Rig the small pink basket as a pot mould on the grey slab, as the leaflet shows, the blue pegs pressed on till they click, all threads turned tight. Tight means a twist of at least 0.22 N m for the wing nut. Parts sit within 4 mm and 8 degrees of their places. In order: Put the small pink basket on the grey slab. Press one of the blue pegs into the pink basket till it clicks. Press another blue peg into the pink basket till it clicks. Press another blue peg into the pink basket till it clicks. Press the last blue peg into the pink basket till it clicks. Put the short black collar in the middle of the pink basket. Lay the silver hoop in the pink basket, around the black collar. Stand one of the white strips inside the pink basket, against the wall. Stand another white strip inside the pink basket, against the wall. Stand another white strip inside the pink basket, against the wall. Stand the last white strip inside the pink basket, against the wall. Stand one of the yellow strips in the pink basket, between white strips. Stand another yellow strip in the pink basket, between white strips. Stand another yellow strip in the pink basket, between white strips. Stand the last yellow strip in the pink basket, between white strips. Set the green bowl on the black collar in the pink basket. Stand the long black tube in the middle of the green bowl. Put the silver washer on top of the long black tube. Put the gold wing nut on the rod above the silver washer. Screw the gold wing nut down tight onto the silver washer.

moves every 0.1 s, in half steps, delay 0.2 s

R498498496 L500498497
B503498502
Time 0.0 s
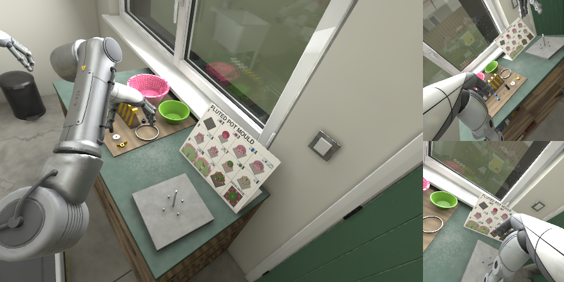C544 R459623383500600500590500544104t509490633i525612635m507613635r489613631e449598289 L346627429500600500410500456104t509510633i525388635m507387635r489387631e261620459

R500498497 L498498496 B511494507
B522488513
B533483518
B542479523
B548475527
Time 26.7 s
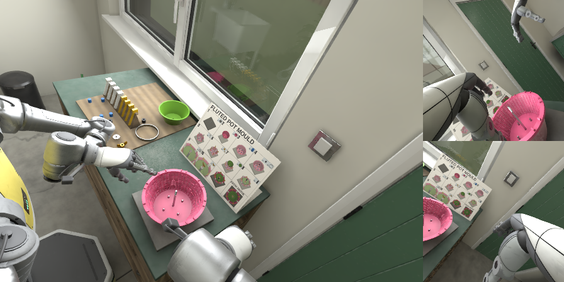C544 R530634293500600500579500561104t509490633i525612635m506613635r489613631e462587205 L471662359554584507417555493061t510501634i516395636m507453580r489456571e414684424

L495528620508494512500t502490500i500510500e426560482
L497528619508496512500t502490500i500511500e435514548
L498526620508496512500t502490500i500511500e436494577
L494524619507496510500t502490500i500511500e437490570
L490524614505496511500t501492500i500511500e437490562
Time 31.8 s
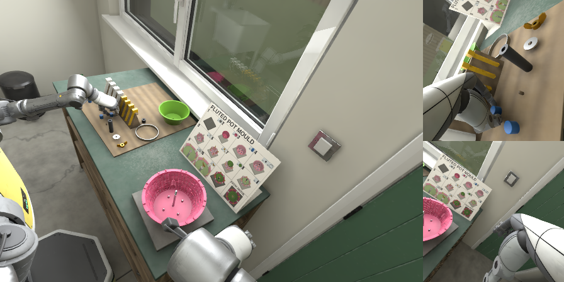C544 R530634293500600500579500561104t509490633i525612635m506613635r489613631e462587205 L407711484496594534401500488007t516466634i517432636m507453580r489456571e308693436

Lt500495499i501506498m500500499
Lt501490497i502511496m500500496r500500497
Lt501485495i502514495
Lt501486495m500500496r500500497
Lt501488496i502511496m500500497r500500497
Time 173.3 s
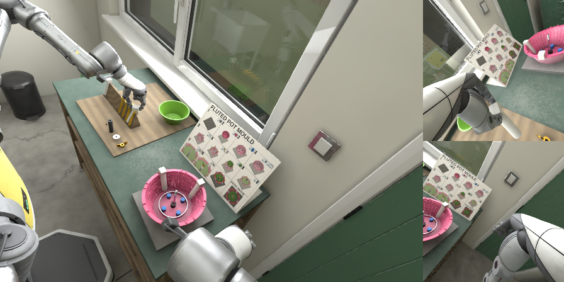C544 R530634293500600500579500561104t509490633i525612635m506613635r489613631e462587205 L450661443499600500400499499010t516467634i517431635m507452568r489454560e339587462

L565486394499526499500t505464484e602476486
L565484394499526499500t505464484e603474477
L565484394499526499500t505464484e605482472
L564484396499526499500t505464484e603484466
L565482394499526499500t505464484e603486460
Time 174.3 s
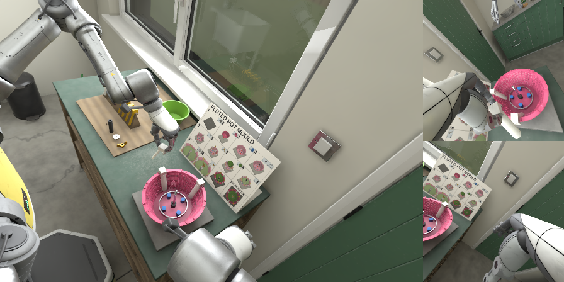C544 R530634293500600500579500561104t509490633i525612635m506613635r489613631e462587205 L487653385499600500412499547010t516467634i517431635m507452568r489454560e393576447

L567484396499526499500t505464484e591524436
L565484397499526499500t505464484e590532432
L565484397499526499500t505464484e584538426
L562488400499524499500t505464484e580546422
L555502412499524496500t505464484e571552427
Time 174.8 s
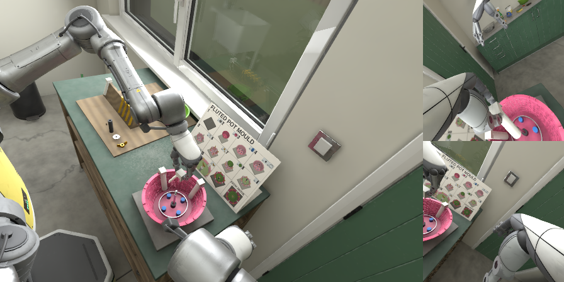C544 R530634293500600500579500561104t509490633i525612635m506613635r489613631e462587205 L506649356498600501426498568010t516467634i517431635m507452568r489454560e418581429

L545522428499524496500t505464484e561558437
L525560460499522499500t505464484e546566462
L509592486499518499500t505464484
L500598500500510497500t505464484
L496588504t505464484
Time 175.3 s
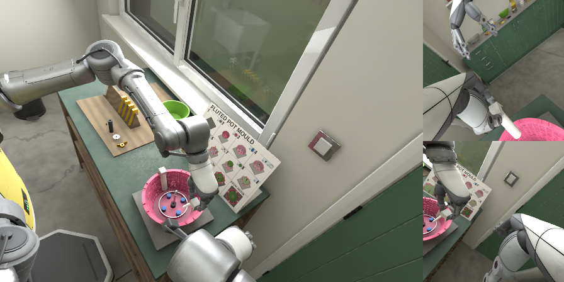C544 R530634293500600500579500561104t509490633i525612635m506613635r489613631e462587205 L518658337498600500443499582010t516467634i517431635m507452568r489454560e436595412

L496568501t505464484e510538499
L497554500t505464484e507528496
L497536500t505464484e507524496
L496522501t505464484e504518499
Lt505464484e503508497
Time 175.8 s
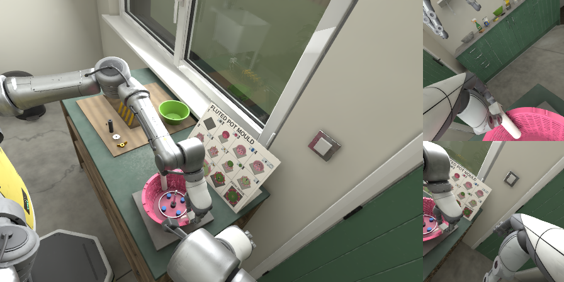C544 R530634293500600500579500561104t509490633i525612635m506613635r489613631e462587205 L519678337499600500446499584010t516467634i517431635m507452568r489454560e439607412

L496500501t505464484
Lt505464484
L497498500t505464484
Lt506464484
Lt506464484
L496498501t506464484
Lt506464484
L496498501t506464484
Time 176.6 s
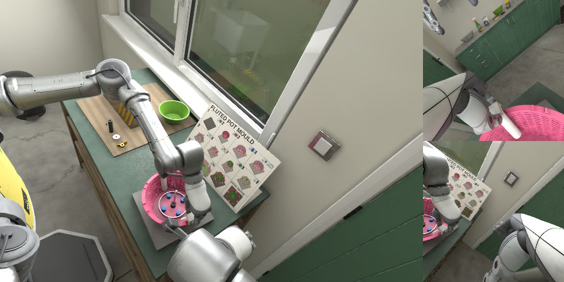C544 R530634293500600500579500561104t509490633i525612635m506613635r489613631e462587205 L518681337499600500445499584010t516467634i517431635m507452568r489454560e440609412

Lt506464484
Lt506464484
Lt506464484
L499500501499498499500t506464484
L499508501500494497500t506464484
L499512501500492497500t506464484
L497514503t506464484
L496514501t506464484
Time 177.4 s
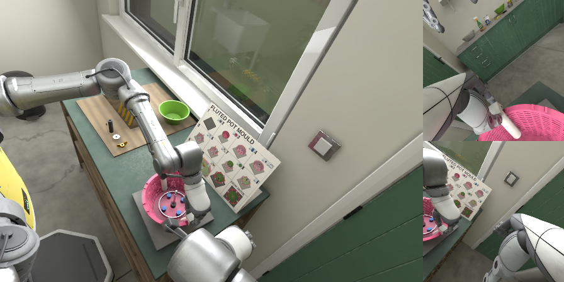C544 R530634293500600500579500561104t509490633i525612635m506613635r489613631e462587205 L519682337500600500443500582010t516467634i517431635m507452568r489454560e439609413

L494512503t506464484
L496508501t506464484
L496502501t506464484
Lt506464484
Lt506464484
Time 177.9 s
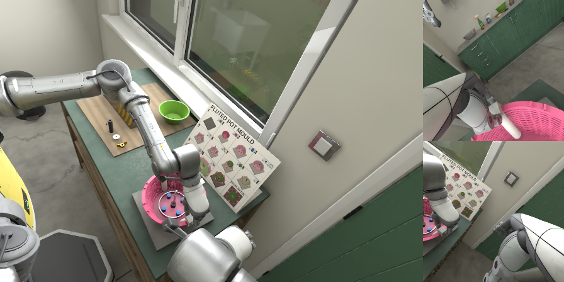C544 R530634293500600500579500561104t509490633i525612635m506613635r489613631e462587205 L519685338501600500442500582010t516467634i517431635m507452568r489454560e439610413

Lt506464484
Lt503481494i502519494
Lt500501500i500501500
Li500499500
hold
Lt500500499i501500500
Li500499500
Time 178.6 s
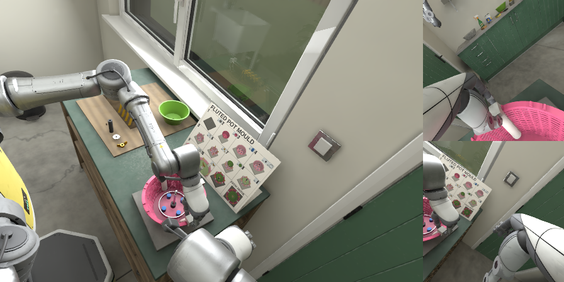C544 R530634293500600500579500561104t509490633i525612635m506613635r489613631e462587205 L518685338501600500442500582013t515470634i517429636m507452568r489454560e439610413

Lt499504500i500496500m500500501r500500501
Lt499506500i499494499m500501506r500502505
L497498500t499504501i499496500m500502508r500503507
Li500499500m500502508r500503507
L497486500i500501500m500500506r500501506
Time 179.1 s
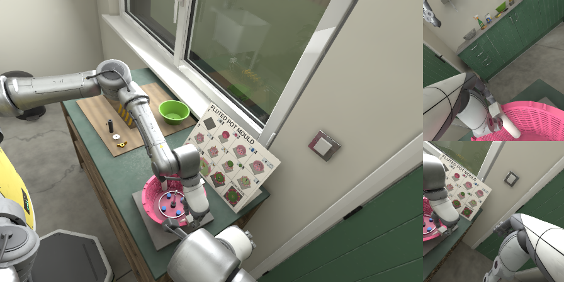C544 R530634293500600500579500561104t509490633i525612635m506613635r489613631e462587205 L518685338501600500442500582020t515474634i517424635m507453571r489455563e439610413

L497466500t500499500m500500502r500500504e499484496
L494438505500496500500m500500502e492462500
L488412514500490500500m500499502r500500501e481442509
L472422537500484500500r500500501e465434530
L448462571500478500500e449440557
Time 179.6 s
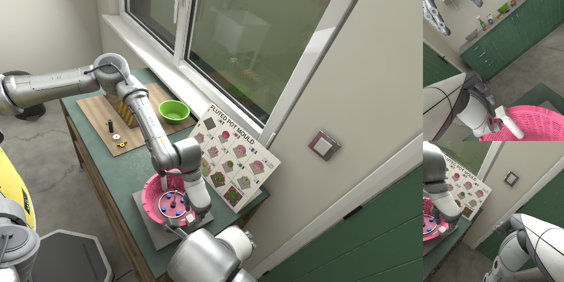C544 R530634293500600500579500561104t509490633i525612635m506613635r489613631e462587205 L518676339501600500440500580019t514474634i517424635m507454578r489457570e438605413

L435494597500476500500e436448572
L428504607499474501500e430458574
L428506607499474501500e426468573
L426508605500476503500
L426508605501476501500
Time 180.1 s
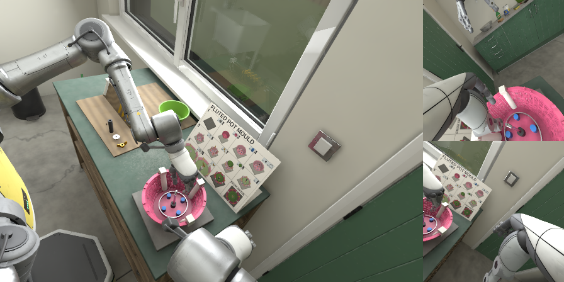C544 R530634293500600500579500561104t509490633i525612635m506613635r489613631e462587205 L504669361502600500424501565020t514474634i517424635m507453580r489457571e423588429

L426508608501474501500
L426508608500474503500t500501500
L428508607500474503500e406510561
L428508607501474501500e404508552
L428508607501476501500e400508545
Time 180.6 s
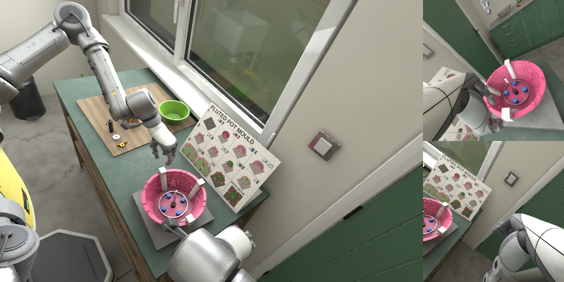C544 R530634293500600500579500561104t509490633i525612635m506613635r489613631e462587205 L484671390501600500411501545020t514474634i517424635m507453580r489457571e398588451

L429508608500476503500i499499500e398512538
L429508608500474503500e396508530
L429508608501474501500e396506521
L426508608501474501500e398508514
L428508610501474501500e398508508
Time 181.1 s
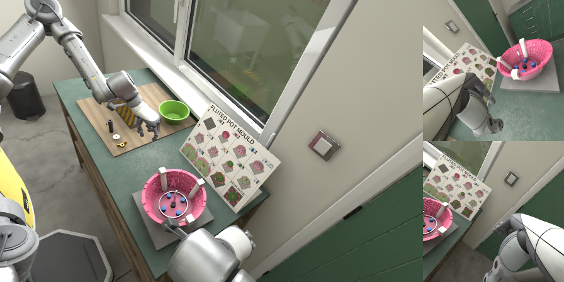C544 R530634293500600500579500561104t509490633i525612635m506613635r489613631e462587205 L465673419501600500403501523021t514475634i516423635m507453580r489457571e369591463

L429508608501476501500e405508502
L429506608501476501500e408508496
L428506607501474501500e417508491
L428506607501474501500
L429506608501474501500
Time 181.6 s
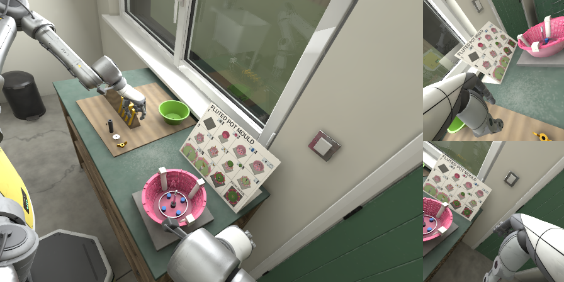C544 R530634293500600500579500561104t509490633i525612635m506613635r489613631e462587205 L446675449501600500400501499021t514475634i516423635m507453580r489457571e340594465

L429508606501474501500
L429506606501474501500
L428504607500474500500t500501500
L429506606500474500500e461502485
L429506606501474501500
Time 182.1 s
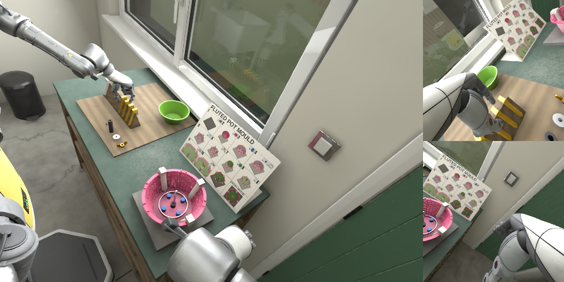C544 R530634293500600500579500561104t509490633i525612635m506613635r489613631e462587205 L426677478501600500403501474021t514475634i516423635m507453580r489457571e320597460

L430504607501474501500
L429506606501474501500i500499500
L432504603501476501500
L436504596501478501500
L444502583501480501500
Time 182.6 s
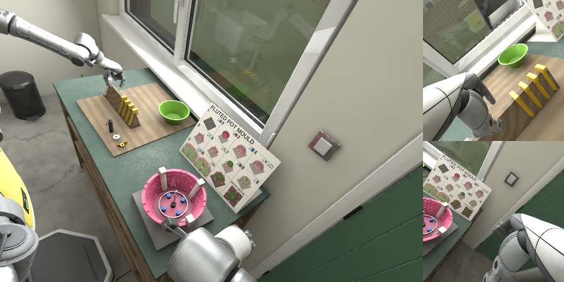C544 R530634293500600500579500561104t509490633i525612635m506613635r489613631e462587205 L407679507501600499412500452022t514476634i516423635m507453580r489457571e311599457

L451502571501482501500
L463500557503486500500e513496505
L473500539503490500500
L485496525501494501500
L490498512501496501500
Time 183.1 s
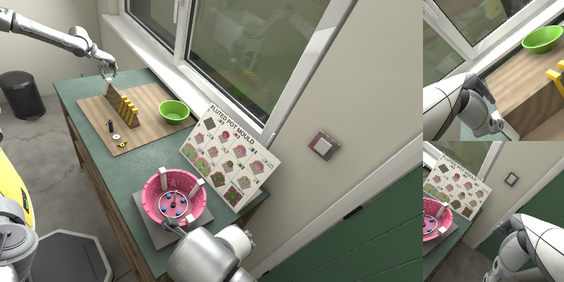C544 R530634293500600500579500561104t509490633i525612635m506613635r489613631e462587205 L394680527501600499421500438022t514476634i516422635m507453580r489457571e311599457

hold
L499498499
hold
hold
hold
hold
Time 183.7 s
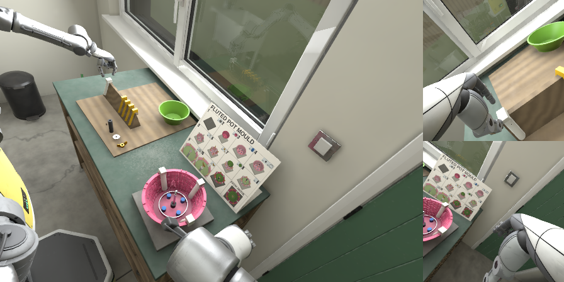C544 R530634293500600500579500561104t509490633i525612635m506613635r489613631e462587205 L392680530500600500423500436022t514476634i516422635m507453580r489457571e312599458

L502498496
hold
hold
hold
L499510499500498500500
L497524497500494500500t500499500i500501500
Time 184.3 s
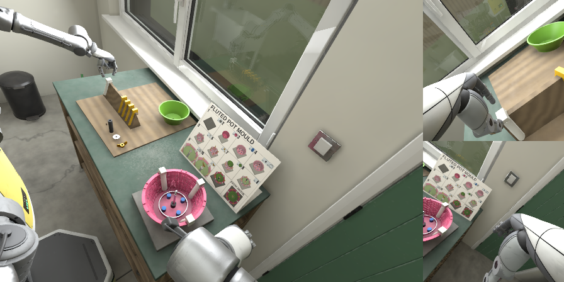C544 R530634293500600500579500561104t509490633i525612635m506613635r489613631e462587205 L392680530500600500423500436022t514476634i516422635m507453580r489457571e312599458

L497530497
L497530497
L499522499t500496499i500503499
L499514499t500499500i500501500
hold
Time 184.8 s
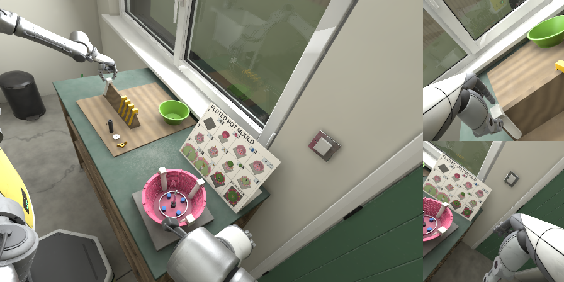C544 R530634293500600500579500561104t509490633i525612635m506613635r489613631e462587205 L392687529500600500425500434021t514475634i516423635m507453580r489457571e313600459

L499500499
Lt500501500
Lt501497500i500503500
Lt501495500i500505500
hold
Lt501496500i500505500
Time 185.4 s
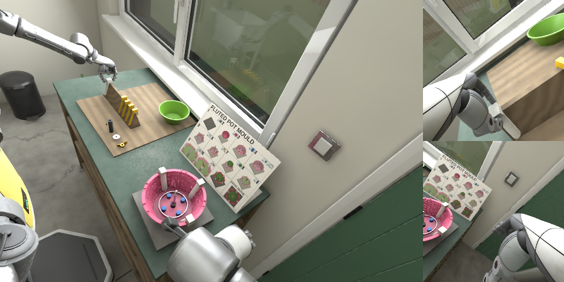C544 R530634293500600500579500561104t509490633i525612635m506613635r489613631e462587205 L392689530500600500425500434018t515473634i516425635m507453580r489457571e314601459

Lt501496500i500505500
Lt500499500i500501500
Lt501486496i502514496m500500498r500500498
Lt503473489i505527489m500500496r500500497
Lt504464484i506535484r500500497
Lt504465485m500500497r500500497
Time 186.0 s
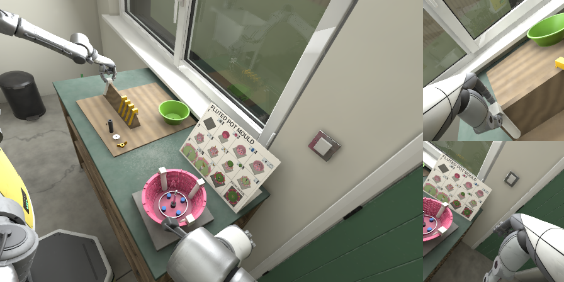C544 R530634293500600500579500561104t509490633i525612635m506613635r489613631e462587205 L392689530500600500425500434011t516468634i517430635m507452579r489457570e314601459

Lt504465485i505535483m500500497r500500497
Lt504465485m500500497r500500497
Lt504465485m500500497r500500497
Lt504465484i507535484m500500497r500499497
Lt504465484m500500497r500499497
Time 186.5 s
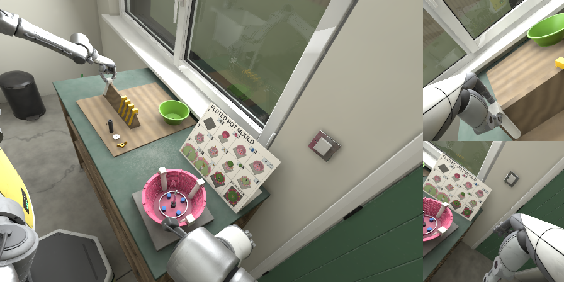C544 R530634293500600500579500561104t509490633i525612635m506613635r489613631e462587205 L392689530500600500425500434009t516467634i516431635m507452574r489457565e314601459

L499486499t504465485m500500497
L499464499t504465485m500500497r500499498
L502438493501506501500t504465485m500499497
L506412483501520501500t504465485r500499499
L517416457499536501500t504465485r500498499
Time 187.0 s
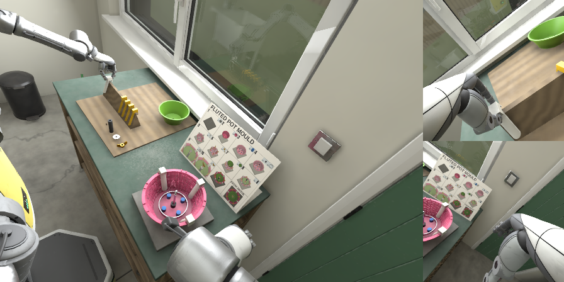C544 R530634293500600500579500561104t509490633i525612635m506613635r489613631e462587205 L392684530500600500424500435009t516467634i516431635m507452569r489455561e313600458

L535448420499548501500t504465485
L547476395499554501500t504465485
L553486387497556500500t504465485
L554488383497556500500t504465485e510488502
L554488380499556499500t504465485e518486505
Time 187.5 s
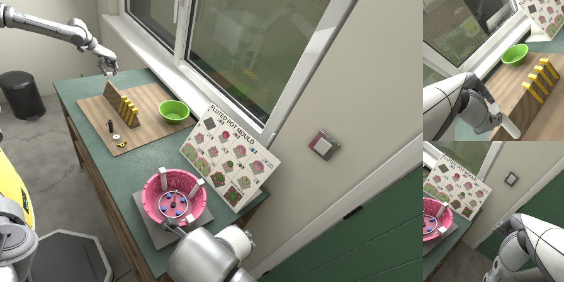C544 R530634293500600500579500561104t509490633i525612635m506613635r489613631e462587205 L401669511499600501405500469010t516467634i516431635m507451567r489453560e308598455

L554488380497556500500t504465485
L553488381497556500500t504465485
L554488383497556500500t504465485
L554488383499554501500t504465485
L554488380497556500500t504465485e562478519
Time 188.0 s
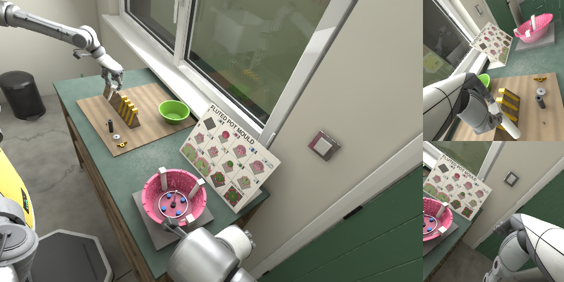C544 R530634293500600500579500561104t509490633i525612635m506613635r489613631e462587205 L416666480500600501402500520010t516467634i516431635m507451567r489453560e312595456

L552490380497556500500t504465485e572476518
L553488381497554500500t503465485e580480518
L553490381497556500500t503465485e589484518
L553488381497556500500t503465485e600484516
L551490383499554501500t503465485e609486510
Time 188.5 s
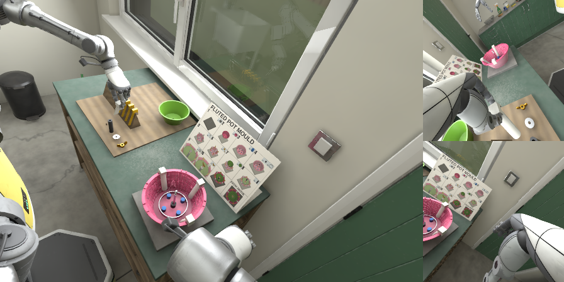C544 R530634293500600500579500561104t509490633i525612635m506613635r489613631e462587205 L431663448500600501425499566010t516467634i516431635m507451567r489453560e328590461

L553490381499554499500t503465485e616488503
L553488381497556500500t503465485e622492498
L553488381497556500500t503465485e629498491
L554490383497556500500t503465485e634500481
L553490384499554499500t503465485e635504471
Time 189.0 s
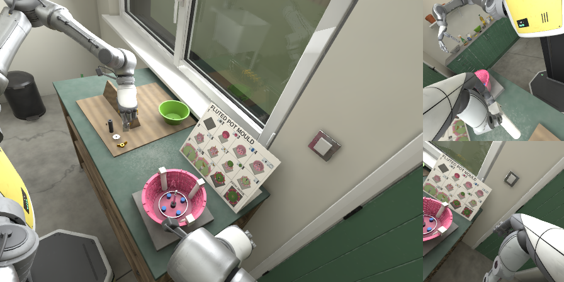C544 R530634293500600500579500561104t509490633i525612635m506613635r489613631e462587205 L446660417500600501468499595010t516467634i516431635m507451567r489453560e357586462

L550488384499554499500t503465485e634510461
L549488385500554500500t503465485e634516450
L551488385500554500500t503465485e633514434
L551488385497554500500t503465485e631520423
L550488384497554500500t503465485e625542420
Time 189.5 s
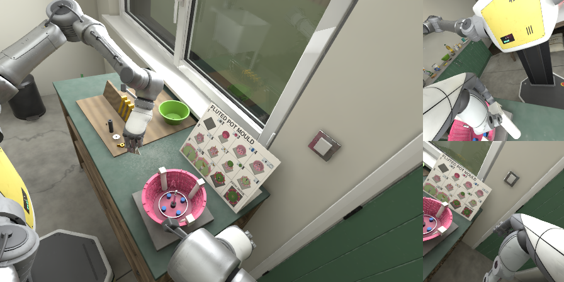C544 R530634293500600500579500561104t509490633i525612635m506613635r489613631e462587205 L461657385500600501520499598010t516467634i516431635m507451567r489453560e393587453

L550490387499552499500t503465485e619550410
L548492391500552497500t503465485e609536391
L541508404500554497500t503465485e594534387
L530538424500554500500t503465485e575544396
L518566455500542500500t503465485e554556427
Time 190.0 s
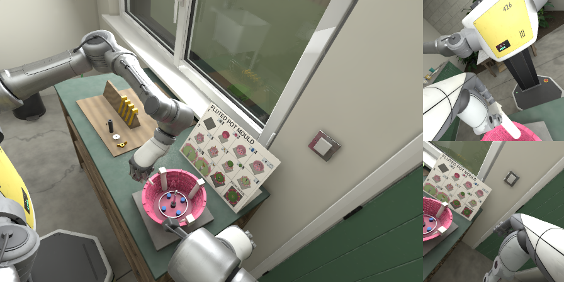C544 R530634293500600500579500561104t509490633i525612635m506613635r489613631e462587205 L476655354500600500566500575010t516467634i516431635m507451567r489453560e427595428

L505582485500524497500t503465485e532558467
L499580501500510497500t503465485e516550491
L496566504t503465485e510538496
L496546501t503465485i507535483e507526496
L496530498t503465485
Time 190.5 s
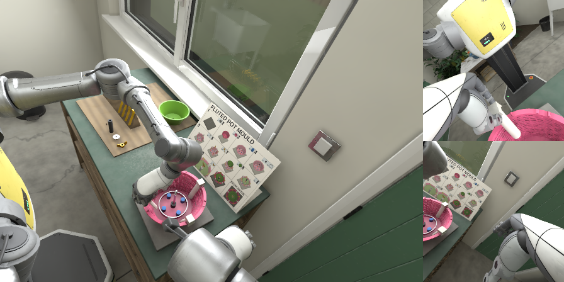C544 R530634293500600500579500561104t509490633i525612635m506613635r489613631e462587205 L480674346500600500584500554010t516467634i516431635m507451567r489453560e439608412

L497514500t503465485
Lt503465485
Lt502465485
L497498500t502465485
Lt502465485
